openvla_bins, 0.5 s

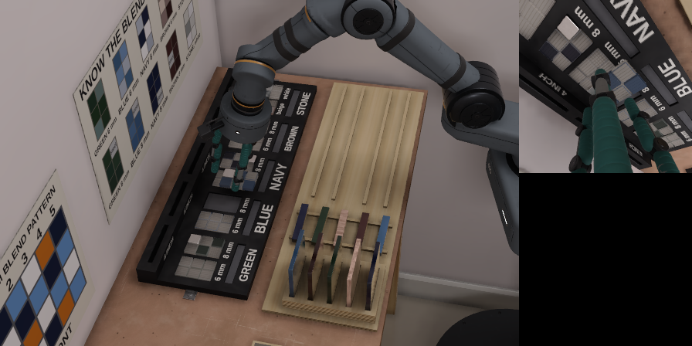R -59 -2 1778, -17 66 73, 95 30 -4, 57. Base. Camera 1309, -6 -71 -70

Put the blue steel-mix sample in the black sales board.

102 154 125 128 128 128 107 128 128 128
